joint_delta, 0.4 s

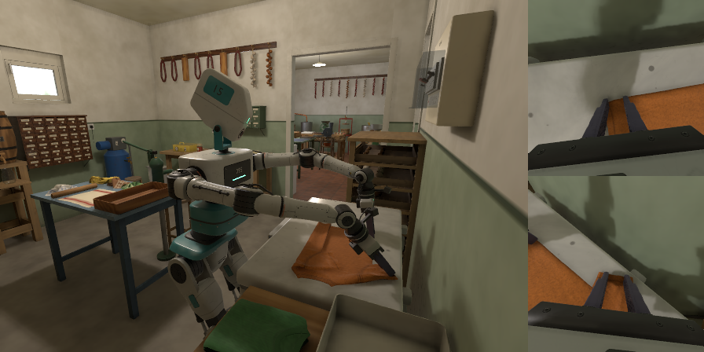R joints 90 8 -107 41 -73 40 -7, 754 -30 871, 52 38 -77, 59 -81 0, 36. L joints 98 19 -113 45 -75 71 28, 679 226 868, 19 1 -98, 6 -100 0, 34. Torso joints 303. Base. Camera 764 -909 1388, -46 85 -24, 88 48 -1

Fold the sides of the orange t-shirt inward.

R497499507486506506484500 L501507500504499500498500
